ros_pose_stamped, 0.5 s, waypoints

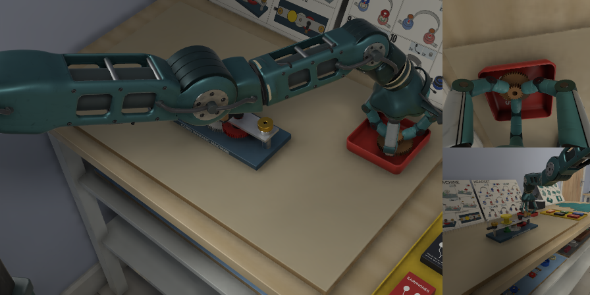R 393 -567 26, 0 0 -100, -31 95 0, 22, tips 0 -22 135, 16 9 136, -15 9 136. Base. Camera -441 -454 894, 67 16 -72, 13 -99 -9
pose: {position: {x: 0.3925, y: -0.5667, z: 0.0257}, orientation: {x: 0.158, y: -0.987, z: 0.002, w: 0.001}}
gripper: {position: 0.0218}
thumb: {thumb_x: 0.0000, thumb_y: -0.0221, thumb_z: 0.1354}
index: {index_x: 0.0156, index_y: 0.0090, index_z: 0.1357}
middle: {middle_x: -0.0151, middle_y: 0.0087, middle_z: 0.1357}
base: {forward: 0.0000, left: 0.0000, turn_left: 0.000}

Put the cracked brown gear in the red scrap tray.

pose: {position: {x: 0.3925, y: -0.5665, z: 0.0435}, orientation: {x: 0.158, y: -0.987, z: 0.001, w: 0.003}}
gripper: {position: 0.0266}
thumb: {thumb_x: 0.0000, thumb_y: -0.0218, thumb_z: 0.1364}
index: {index_x: 0.0186, index_y: 0.0106, index_z: 0.1356}
middle: {middle_x: -0.0194, middle_y: 0.0105, middle_z: 0.1367}
